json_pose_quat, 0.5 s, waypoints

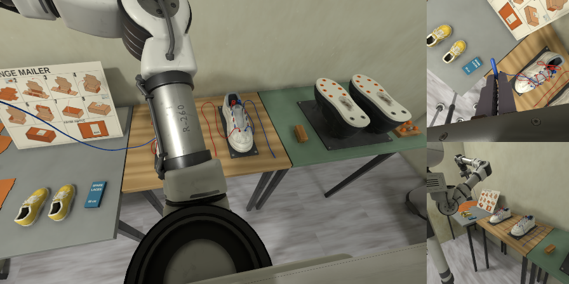R 576 368 406, 33 0 -95, 84 -45 29, 4. Base. Head -9 54. Camera 242 -12 619, 59 -10 -80, -16 -99 0
{"arm": {"position": [0.576, 0.368, 0.406], "rotation": [0.085, 0.840, 0.518, 0.141], "gripper": 0.004}, "base": [0.000, 0.000, 0.000], "head": [-0.164, 0.934]}

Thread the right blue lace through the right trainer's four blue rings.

{"arm": {"position": [0.625, 0.294, 0.271], "rotation": [0.022, 0.976, 0.118, 0.180], "gripper": 0.000}}
